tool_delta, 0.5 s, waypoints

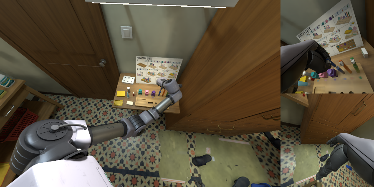R 310 772 -224, 0 100 0, 71 0 70, 96, tips 15 -12 123, 26 105 124, 5 106 125, -16 106 122, -40 102 103. L 186 654 448, 1 100 9, 20 9 -98, 3, tips 14 -37 123, 21 -59 126, 5 -51 125, -12 -43 56, -28 -40 51. Base. Head 45 60. Camera 856, 0 87 50, 100 0 0

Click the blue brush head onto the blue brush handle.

Rt500500500i500500500r500500500 L499502510502501501497t503485494i499516494m500501499r500500500l500500500 B500500500
